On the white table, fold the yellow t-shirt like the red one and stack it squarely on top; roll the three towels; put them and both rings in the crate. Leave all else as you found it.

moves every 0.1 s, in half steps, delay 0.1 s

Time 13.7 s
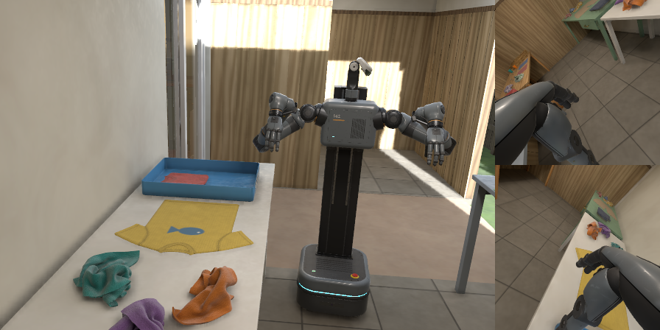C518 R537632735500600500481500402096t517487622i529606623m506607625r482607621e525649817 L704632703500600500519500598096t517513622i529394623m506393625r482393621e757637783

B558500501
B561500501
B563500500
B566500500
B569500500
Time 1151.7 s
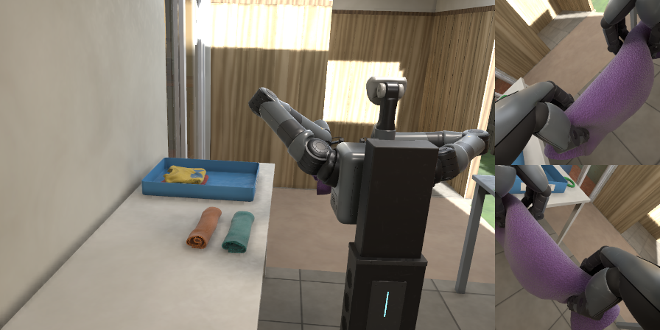C518 R633654711500598483473517595018t515530623i525565625m506565624r486561621e719599647 L592653711500598483472483405013t519468623i525438624m506438624r486442621e517566643

L500502502 B558500498
B563500498
B566500498
B568500498
B569500498
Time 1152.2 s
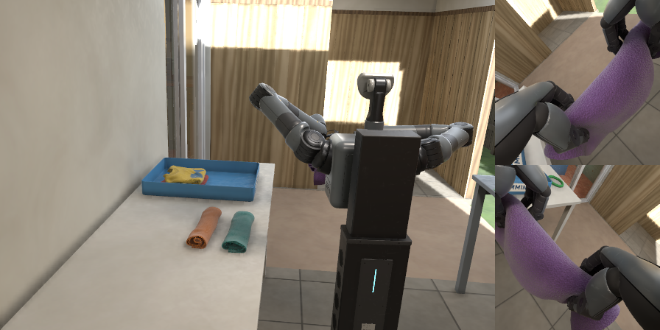C518 R634654745500598483473517595018t515530623i525565625m506565624r486561621e720599679 L593653745500598482472483406013t519468623i525438624m506438624r486442621e518566676

B570500498
B571499497
B570499497
B569500499
B566500501
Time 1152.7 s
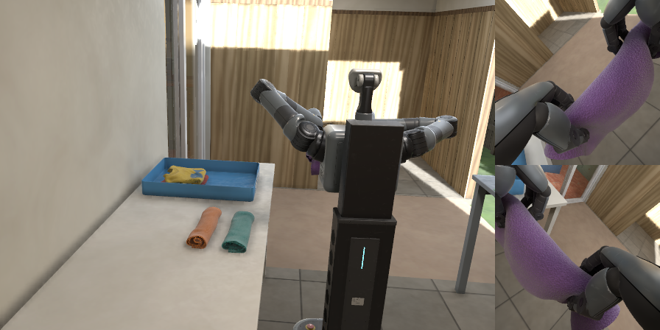C518 R636654782499598482474517595018t515530623i525565625m506565624r486561621e722599715 L595653783500598482471483406013t519468623i525438624m506438624r486442621e519566715

B563500500
B560500498
B557500498
B552500498
B546500498
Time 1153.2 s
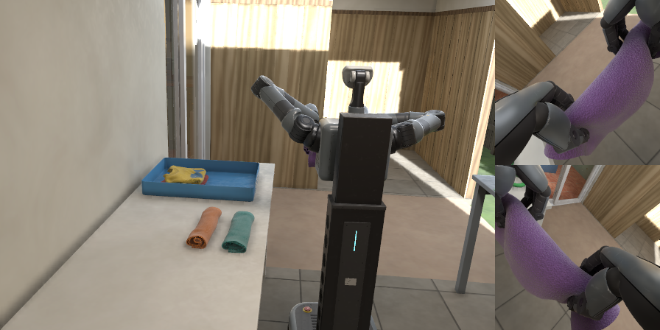C518 R637654815499598482475517595018t515530623i525565625m506565624r486561621e723599749 L596653816500598482471483406013t519468623i525438624m506438624r486442621e520566749

B540500499
B534500499
B528500499
B521500499
B514500500
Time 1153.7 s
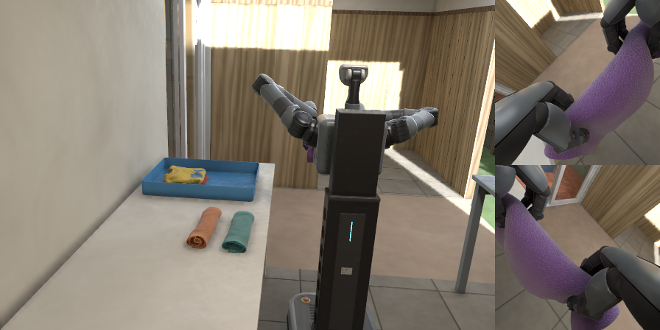C518 R638654834499598482475517595018t515530623i525565625m506565624r486561621e723599769 L597654835499598482470483406013t519468623i525438624m506438624r486442621e521566770

B507500500
B502500503
B499500508
B499500516
B500500524
